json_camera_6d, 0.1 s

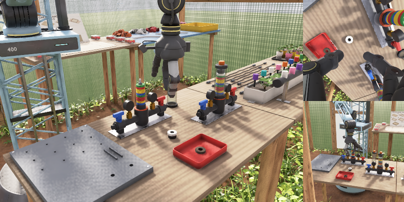R 60 -47 890, 0 92 38, -16 -38 91, 44, tips 0 -35 176, 30 124 157, 0 33 178, -30 125 157. Camera 459, -2 -93 -37
{"arm": {"position": [0.060, -0.047, 0.890], "rotation": [-0.986, 0.063, -0.152, -0.164, -0.376, 0.912], "gripper": 0.044, "thumb": [0.000, -0.035, 0.176], "index": [0.030, 0.124, 0.157], "middle": [0.000, 0.033, 0.178], "ring": [-0.030, 0.125, 0.157]}}

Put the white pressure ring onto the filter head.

{"arm": {"position": [0.068, 0.003, 0.902], "rotation": [-0.999, 0.001, 0.039, 0.036, -0.375, 0.926], "gripper": 0.045, "thumb": [0.000, -0.035, 0.176], "index": [0.030, 0.124, 0.158], "middle": [0.000, 0.033, 0.178], "ring": [-0.030, 0.124, 0.157]}}
